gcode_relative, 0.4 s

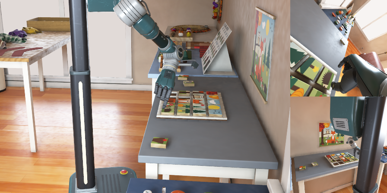R 257 -433 60, -19 6 -98, -29 -96 -1, 33, tips 15 14 125, 15 80 125, 7 44 74, -10 41 65, -21 39 59. Base. Camera -55 -1941 589, 14 94 -31, 99 -15 0

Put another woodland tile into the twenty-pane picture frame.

G91 G1 X-34.8 Y-100.9 Z5.1 A-1.0 B-3.5 C-1.8 S41.5
M100 (thumb) 0.0 -6.9 -0.5
M100 (index) -0.3 5.9 -0.6
M100 (ring) 0.0 -0.1 1.0
